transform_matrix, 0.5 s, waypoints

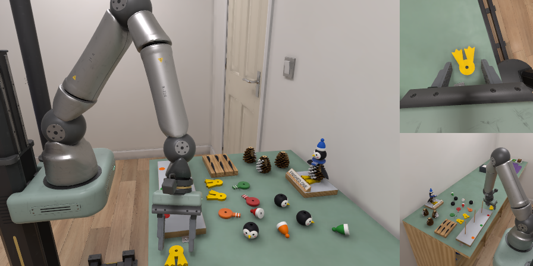R 332 -295 27, -10 -41 -91, -97 23 0, 58. Base. Camera 303 -783 485, 16 92 -35, 99 -17 0
matrix: -0.205 -0.974 -0.097 0.332 -0.882 0.227 -0.413 -0.295 0.424 0.001 -0.906 0.027; gripper: 0.058
base: 0.000 0.000 0.000

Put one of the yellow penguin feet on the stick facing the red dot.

matrix: -0.204 -0.974 -0.096 0.332 -0.883 0.225 -0.413 -0.295 0.424 0.001 -0.906 0.014; gripper: 0.018
